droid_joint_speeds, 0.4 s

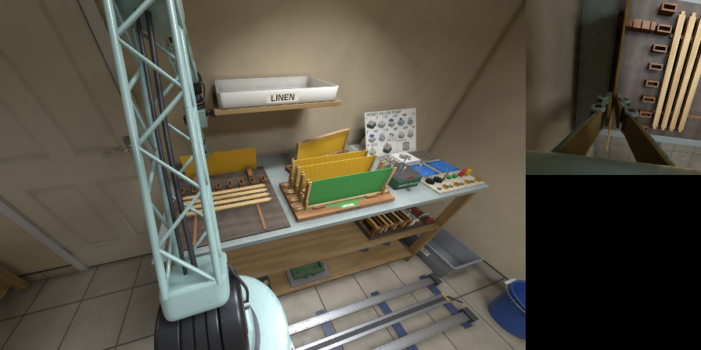R joints 90 29 101 0 50 91, 29 -745 155, 0 0 -100, 2 100 0, 8. Torso joints 35. Base. Head -106 37. Camera -44 126 629, -22 -77 -60, -96 27 0

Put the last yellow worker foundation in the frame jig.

[0.00, 0.01, -0.01, 0.00, 0.01, 0.00, 1.00, 0.000, 0.000, 0.000, 0.000, 0.00, 0.00]
